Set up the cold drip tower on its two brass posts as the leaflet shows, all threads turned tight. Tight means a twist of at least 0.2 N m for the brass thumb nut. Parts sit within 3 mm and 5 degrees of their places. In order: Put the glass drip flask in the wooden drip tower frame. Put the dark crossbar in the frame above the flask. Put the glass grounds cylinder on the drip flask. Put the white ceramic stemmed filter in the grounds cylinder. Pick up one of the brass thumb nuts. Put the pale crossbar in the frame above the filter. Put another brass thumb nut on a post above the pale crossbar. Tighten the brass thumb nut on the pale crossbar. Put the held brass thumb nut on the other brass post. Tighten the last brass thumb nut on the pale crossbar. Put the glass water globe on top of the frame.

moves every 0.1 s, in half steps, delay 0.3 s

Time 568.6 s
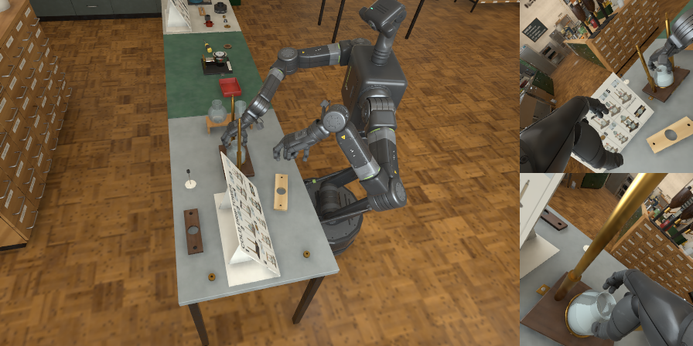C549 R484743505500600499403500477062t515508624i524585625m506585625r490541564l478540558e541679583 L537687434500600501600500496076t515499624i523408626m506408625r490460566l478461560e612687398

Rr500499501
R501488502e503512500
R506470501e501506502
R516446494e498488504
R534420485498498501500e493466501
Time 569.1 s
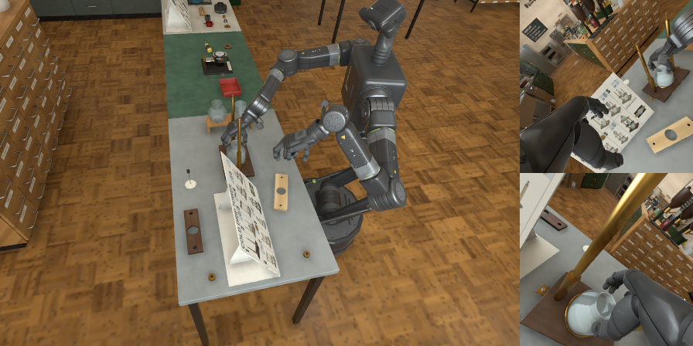C549 R484742505500600499403500477062t515508624i524585625m506585625r490540566l478539559e541682583 L537687434500600501600500496076t515499624i523408626m506408625r490460566l478461560e612687398

R556406482500496500500e492454506
R569400492500496500500e493450516
R575404515502494499500e494452534
R574412542500494500500e496456555
R569424570500492497500e501462580
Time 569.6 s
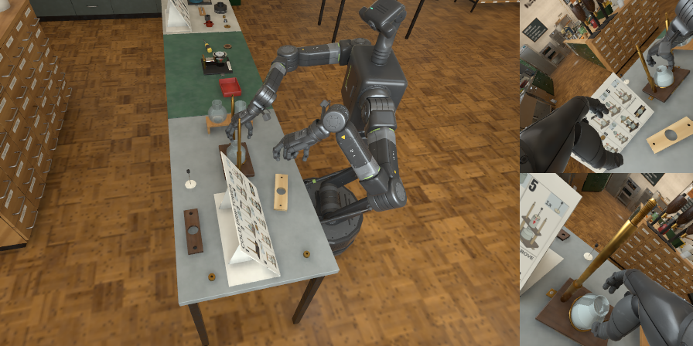C549 R493725502499600499403499475062t515508624i524585625m506585625r490540566l478539559e540675586 L537686434500600501600500496076t515499624i523408626m506408625r490460566l478461560e612687398

R560436588500492497500e507468590
R553450601500492497500e515476599
R548460611502492499500e524482610
R543468618502494499500e534486615
R539468621502494499500
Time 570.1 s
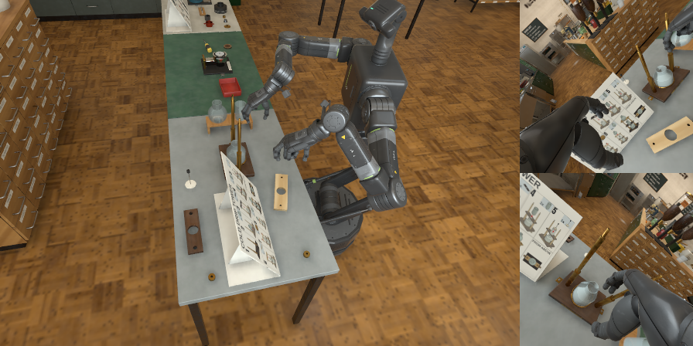C549 R510706520499600499405499469062t515508624i524585625m506585625r490540566l478539559e541666605 L537686434500600501600500496076t515499624i523408626m506408625r490460566l478461560e612687398

R533470621500494497500
R527472623500494497500
R523474624502494499500
R517474624502496499500
R514474623e589488595
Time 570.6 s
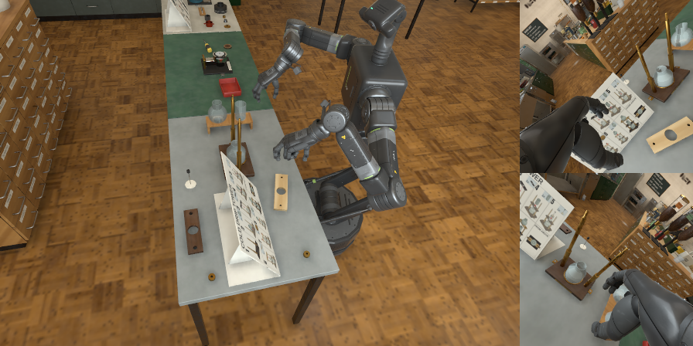C549 R519699549499600499407499464062t515508624i524585625m506585625r490540566l478539559e552664633 L537686434500600501600500496076t515499624i523408626m506408625r490460566l478461560e612687398

R509472623500498497500
R506472623
R501474619500498500500
R498480603
R496484579
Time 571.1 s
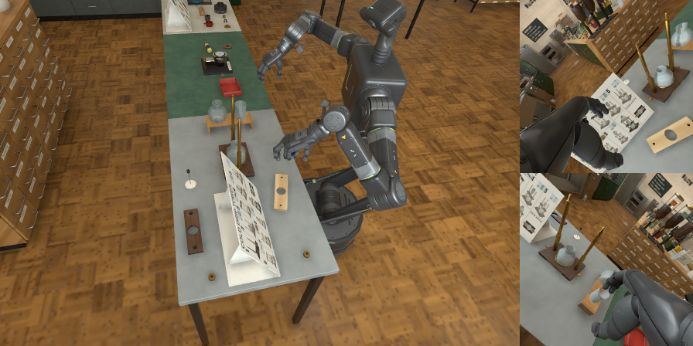C549 R521693578500600500408500462062t515508624i524585625m506585625r490540566l478539559e574663656 L537686434500600501600500496076t515499624i523408626m506408625r490460566l478461560e612687398

R495490551
hold
R498498507
hold
hold
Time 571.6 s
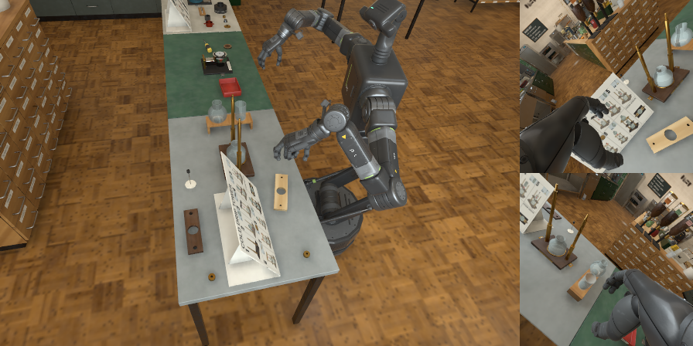C549 R521690592500600499408499461062t515508624i524585625m506585625r490540566l478539559e588664664 L538686434500600500600500496076t515499624i523408626m506408625r490460566l478461560e612687398

hold
hold
R498500501
R497502500
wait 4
B498502498
